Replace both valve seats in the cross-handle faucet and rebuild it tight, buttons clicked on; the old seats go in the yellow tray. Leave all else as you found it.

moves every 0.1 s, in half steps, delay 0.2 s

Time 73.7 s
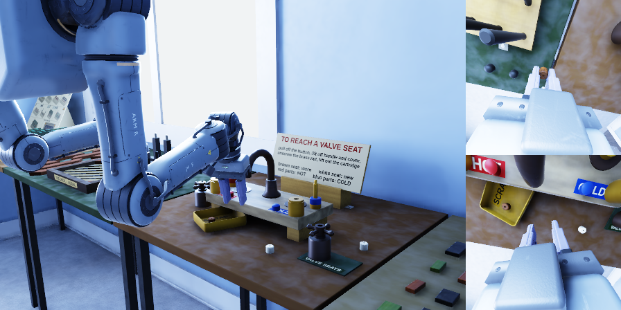C513 R497599534511597522591499459034e451563443 L418605611508599512576502435018e363559530

B498490500
B496479500
B494468499
B491459499
B489451499
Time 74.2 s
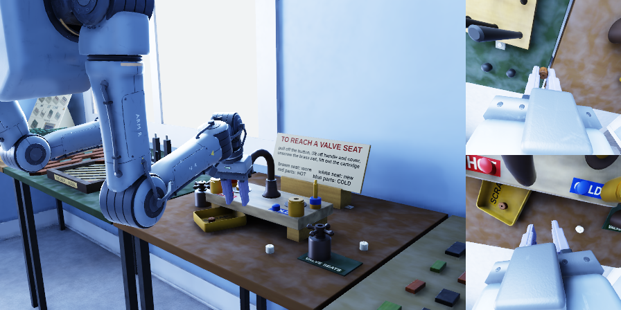C513 R501599530511597522591499459034e457563437 L422605607508599512576502435018e370559524

B488444500
B488439500
B487436499
L502500499 B487436499
B487437499
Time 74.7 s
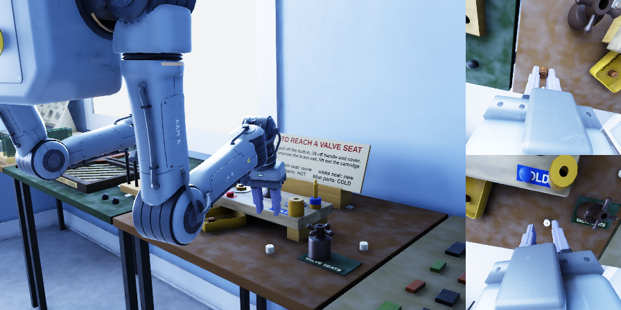C513 R523599507511597522591499459034e479563414 L444605585508599512576502435018e392559502

B487440499
B488445499
B490452500
B492460500
B494469500
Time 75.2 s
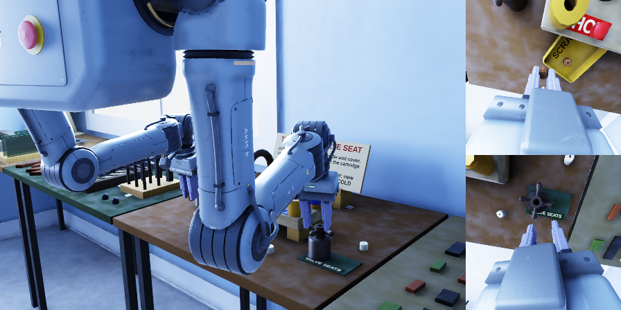C513 R547599483511597522591499459034e501563391 L469605560508599512575502434018e415559478

B496479500
B498490500
hold
hold
hold
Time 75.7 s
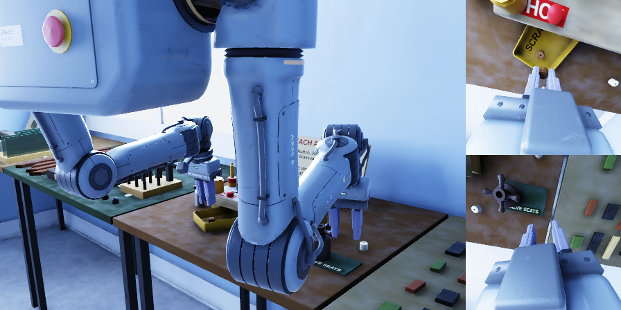C513 R556599474511597522591499459034e508563384 L478605551508599512576502434018e422559471

hold
hold
hold
L508510518495500504500
L517522534490500507500
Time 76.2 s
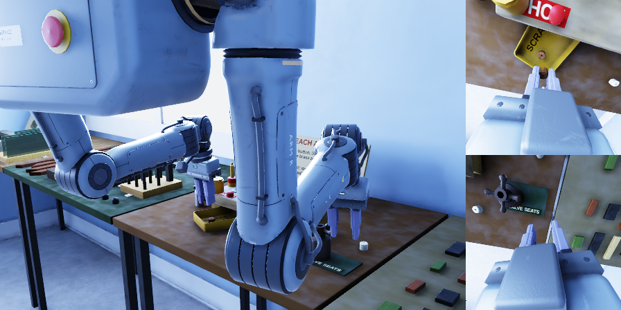C513 R556599474511597522591499459034e508563384 L477605552508599512576502434018e422559471

L523524544488498507500
L522524543490498507500
L517522534492500506500
L511516526493500505500
L506508515
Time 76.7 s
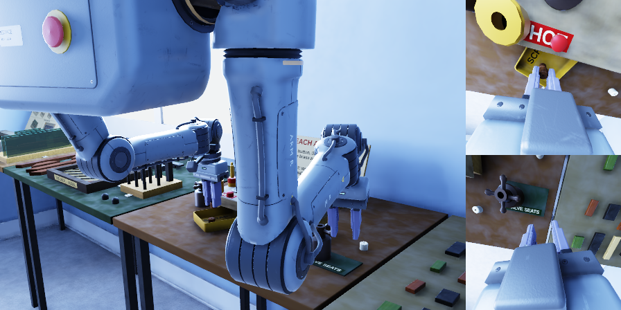C513 R556599474511597522591499459034e509563384 L482611561502600502576500435018e433550485

hold
hold
hold
L500500500
hold
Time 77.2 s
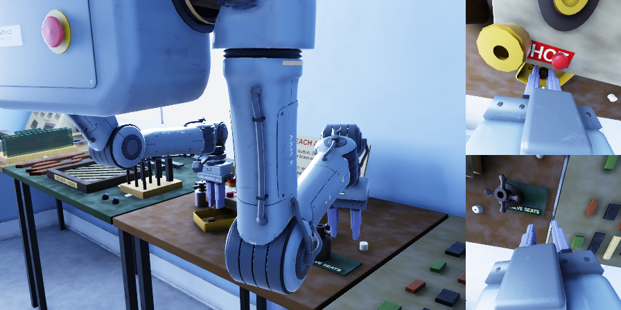C513 R556599474511597522591499459034e508563384 L483612563500600500576500435018e435548488

hold
L499500503
hold
hold
hold
L500518500
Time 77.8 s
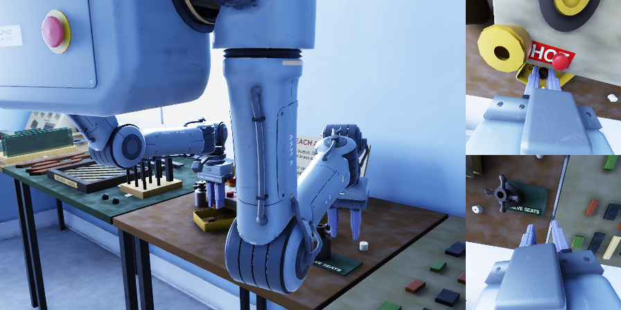C513 R556599474511597522591499459034e508563384 L483612564500600500576500435018e435548488

L500534500
L502534499
L502526499500500500500
L500520500
L500514500
